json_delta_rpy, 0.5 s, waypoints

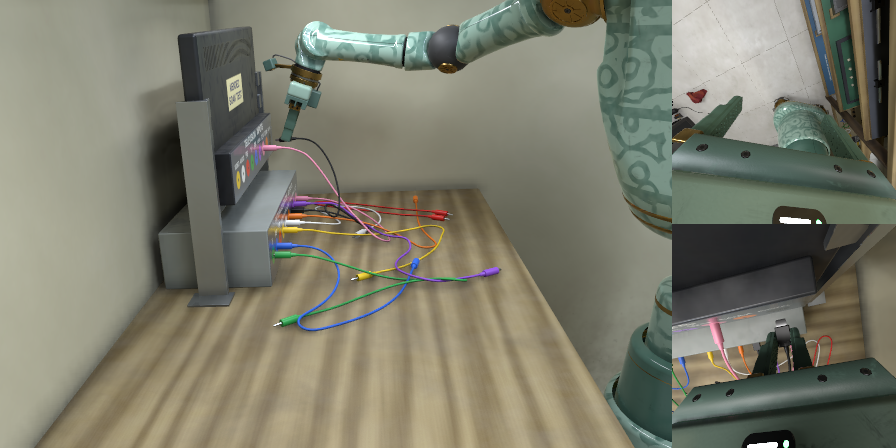R 129 -852 975, 22 -29 -93, -79 -61 0, 19. L 461 242 885, 0 0 -100, 0 -100 0, 110. Base. Camera 1176 181 1230, -72 -62 -31, -64 77 -5

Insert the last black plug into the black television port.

{"right": {"position": {"x": 6.1, "y": -7.4, "z": -0.2}, "rotation": {"roll": -0.4, "pitch": 0.1, "yaw": -1.5}, "grip": 0.00}, "left": {"position": {"x": 0.0, "y": 0.1, "z": 0.0}}, "base": {"forward": 0.0, "left": -0.1, "turn_left": 0.0}}
